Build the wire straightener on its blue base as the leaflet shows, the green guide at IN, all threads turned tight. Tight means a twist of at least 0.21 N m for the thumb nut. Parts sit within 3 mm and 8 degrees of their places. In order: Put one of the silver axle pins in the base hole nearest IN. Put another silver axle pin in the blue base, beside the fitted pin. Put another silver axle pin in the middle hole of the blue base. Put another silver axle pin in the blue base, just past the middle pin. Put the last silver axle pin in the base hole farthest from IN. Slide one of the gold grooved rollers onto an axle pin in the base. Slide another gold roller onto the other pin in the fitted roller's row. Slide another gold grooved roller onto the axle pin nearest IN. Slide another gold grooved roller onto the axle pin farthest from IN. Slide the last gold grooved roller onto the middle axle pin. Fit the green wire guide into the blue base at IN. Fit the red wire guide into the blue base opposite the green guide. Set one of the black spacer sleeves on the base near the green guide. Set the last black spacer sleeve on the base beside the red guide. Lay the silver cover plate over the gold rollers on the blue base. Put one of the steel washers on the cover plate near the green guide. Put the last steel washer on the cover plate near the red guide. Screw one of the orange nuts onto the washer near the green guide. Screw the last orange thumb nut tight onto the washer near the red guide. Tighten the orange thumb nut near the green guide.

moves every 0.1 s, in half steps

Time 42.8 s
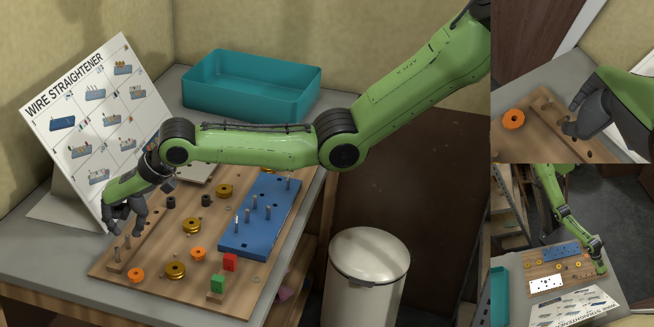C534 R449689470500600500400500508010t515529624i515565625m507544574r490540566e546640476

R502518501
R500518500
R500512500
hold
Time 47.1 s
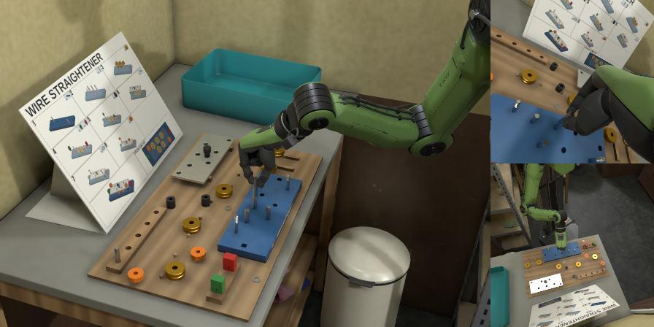C534 R513679500499600500417499556000t515536624i516556625m507545562r490542556e599655514

R556542526
R538542517
R520528508
hold
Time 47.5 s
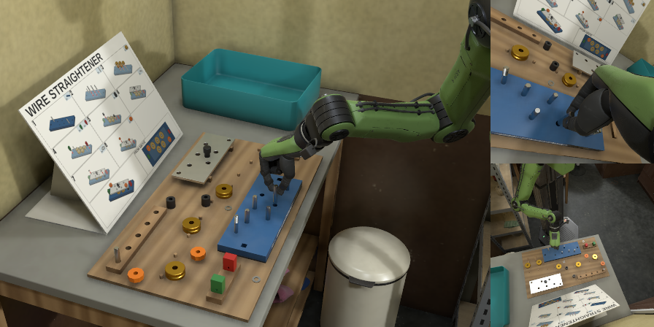C534 R521687504500600500419500558000t515536624i516556625m507545562r490542556e609652520

R500500500
hold
R500500500
R500502500500498500500
R498504499
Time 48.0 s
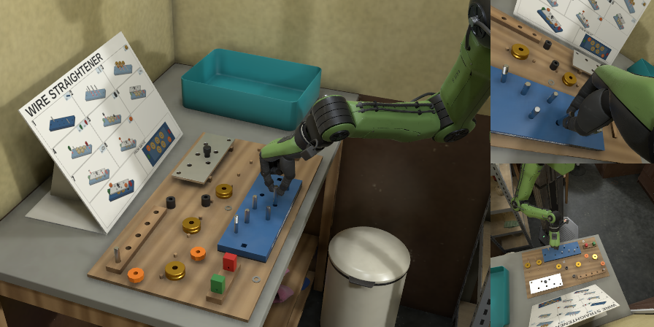C534 R521687504500600500418500557000t515536624i516556625m507545562r490542556e609651520

R498504499
R498504499
R500504500500498500500
hold
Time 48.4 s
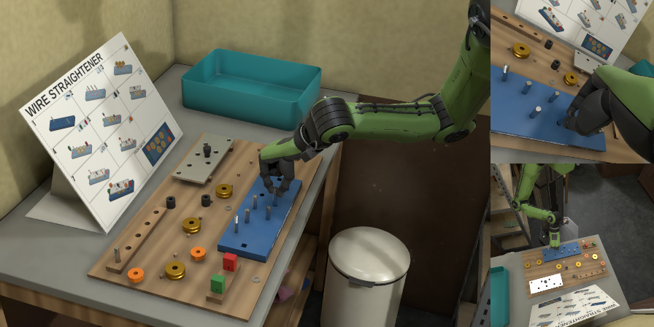C534 R521688504500600500418500557000t515536624i516556625m507545562r490542556e609652520

R500502500
R500504500
R501504498500498500500
R501504498
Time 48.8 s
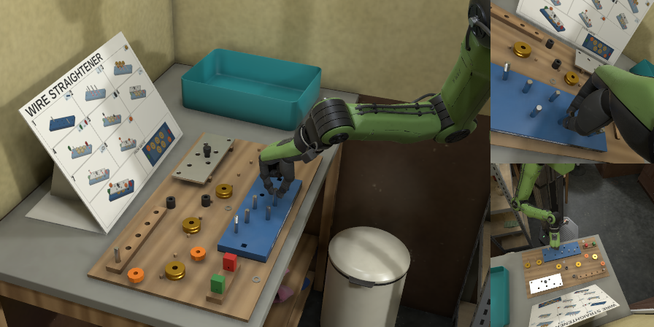C534 R521689504500600500417500556000t515536624i516556625m507545562r490542556e610652520

R500504500500498500500
R500506500500498500500
R500508500
R500508500500498500500
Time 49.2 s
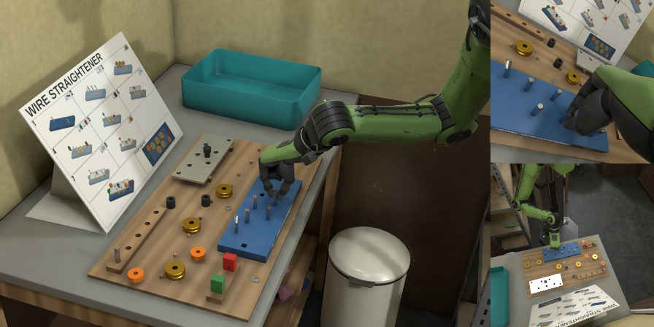C534 R521690504500600500417500555000t515536624i516556625m507545562r490542556e610652519

R500508500500496500500
R501508498
hold
R500502500
